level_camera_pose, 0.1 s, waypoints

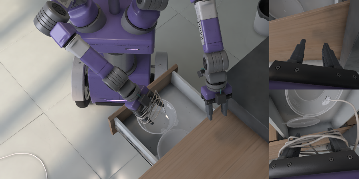R 43 1239 600, 62 75 -23, 51 -16 84, 70. L 265 1186 569, 13 91 -40, 96 -1 29, 45. Camera 1410, -2 87 49, 100 3 0
R511810400562575477551484584070 L566797392513591460596499529045

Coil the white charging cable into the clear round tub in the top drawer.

R511813400554581477554488583073 L566797392513590459596499529045
